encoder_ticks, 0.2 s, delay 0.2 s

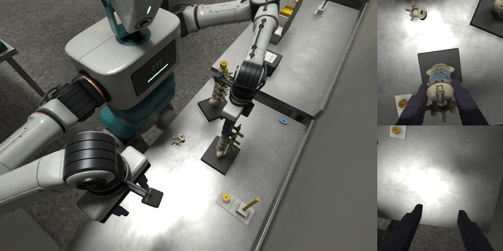R joints 131 70 -98 115 -63 111 48, 340 -330 364, 0 0 -100, 2 -100 0, 62. L joints 112 22 -100 101 109 -85 -103, 416 53 255, 0 0 -100, -2 100 0, 43. Torso joints 342. Base. Camera 495 -337 873, -28 43 -86, 82 58 2
3539,2847,932,3356,1327,3315,2590,62,3317,2299,914,3193,3291,1077,879,43,342,0,0,2048

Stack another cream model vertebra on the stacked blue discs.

3538,2847,931,3358,1325,3314,2590,62,3299,2299,892,3206,3268,1107,887,38,343,0,0,2048
